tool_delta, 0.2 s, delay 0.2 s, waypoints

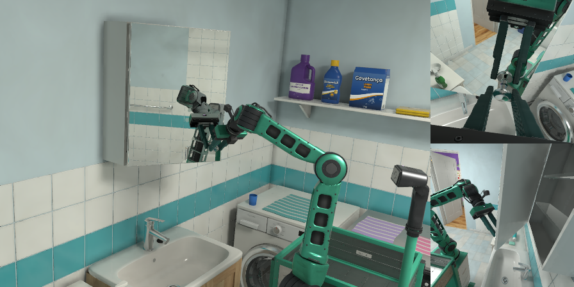R 31 412 1734, -36 64 68, 88 0 47, 35. Camera 1784, 2 22 97, 100 -7 0

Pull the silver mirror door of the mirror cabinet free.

R481495477496499504522
